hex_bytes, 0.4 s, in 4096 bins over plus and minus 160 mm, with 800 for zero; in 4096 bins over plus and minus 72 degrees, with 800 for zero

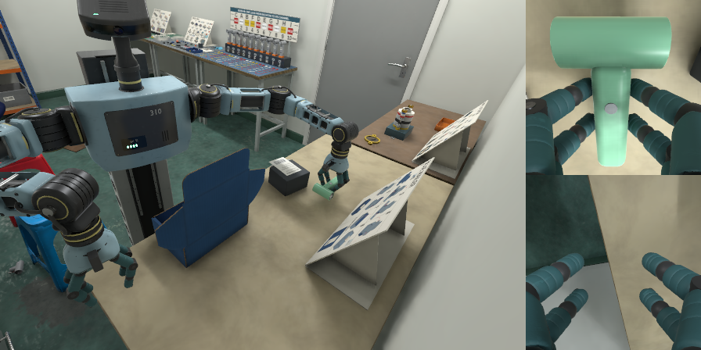R -275 514 312, 6 99 -8, 79 0 62, 49, tips 19 -33 131, 19 32 131, -19 33 131, -19 -32 131. L 302 602 808, 0 100 0, -72 0 70, 23, tips 19 18 131, 19 -22 131, -19 -21 131, -19 18 131. Base. Camera 1460, 4 58 81, 100 -7 0

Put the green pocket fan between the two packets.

8008008008008008009008008008008008008008008008008008008009B79CC52D800800800ECB800800800800800800800800800800800800800800800
